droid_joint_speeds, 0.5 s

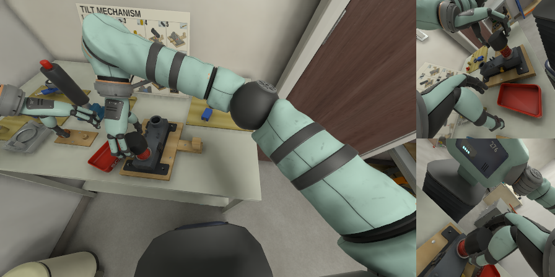R joints 105 5 -55 59 160 -129 -39, 412 152 133, 0 1 -100, -97 24 1, 56, tips 13 5 105, 20 73 105, 5 73 106. L joints 83 103 -70 111 146 -62 -34, 481 317 110, 0 0 -100, -39 92 0, 65, tips 13 -1 105, 20 -78 106, 5 -78 105. Torso joints 135. Base. Head -6 42. Camera 216 -6 440, 53 -8 -85, -10 -99 3

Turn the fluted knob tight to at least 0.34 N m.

[-0.20, 0.25, 0.06, 0.52, -0.60, 0.71, 0.48, 0.45, -0.001, 0.012, 0.000, 0.000, -0.014, 0.000, 0.000, -0.013, 0.000, 0.00, 0.00, 0.00, 0.00, 0.00, 0.00, 0.00, 0.19, 0.000, 0.000, 0.000, 0.000, 0.000, 0.000, 0.000, 0.000, 0.000, 0.000, 0.000, 0.000, 0.000, 0.00, 0.00]
